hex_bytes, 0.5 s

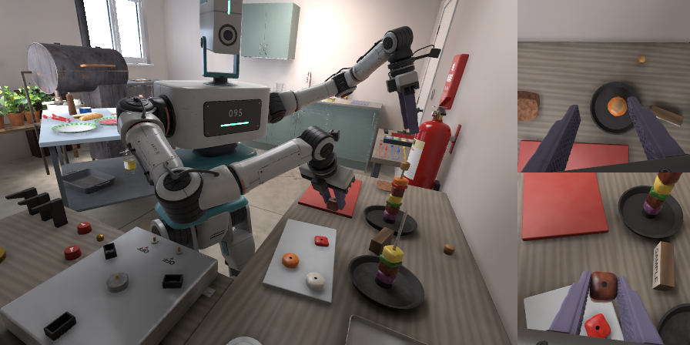R 244 360 675, 41 79 45, 74 0 -67, 34. L 484 156 811, 36 93 -10, -27 0 -96, 65. Base. Camera 490, 3 39 92, 100 -6 0

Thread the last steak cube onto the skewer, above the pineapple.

97CC123E16768169FCBF88008008008008008007EC800800800
